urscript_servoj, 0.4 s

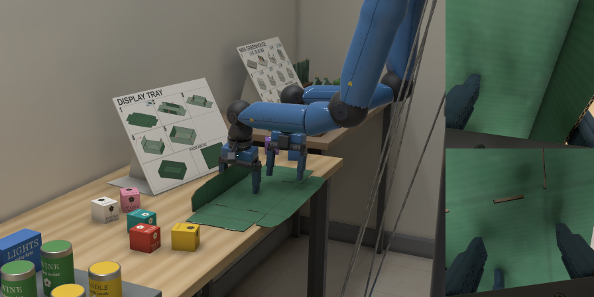R joints -30 -5 97 9 -85 -53, 369 -9 40, 4 21 -98, -99 13 -1, 84. L joints -15 9 78 9 -81 -84, 482 68 20, 5 -18 -98, 99 -13 8, 92. Torso joints 782. Base. Camera -60 1821 653, 31 -91 -27, -95 -32 0
servoj([-0.5163, -0.0875, 1.7010, 0.1657, -1.4769, -0.9286]) # right
rq_move(28) # right
servoj([-0.2666, 0.1500, 1.3673, 0.1612, -1.4213, -1.4592]) # left
rq_move(7) # left
set_torso([0.782])
set_base([0.000, 0.000, 0.0000])

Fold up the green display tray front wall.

servoj([-0.7833, -0.2176, 1.8570, -0.0715, -1.4250, -0.6632]) # right
rq_move(0) # right
servoj([-0.2683, 0.1361, 1.3339, 0.1597, -1.3260, -1.4729]) # left
rq_move(11) # left
set_base([0.000, 0.000, -0.0003])
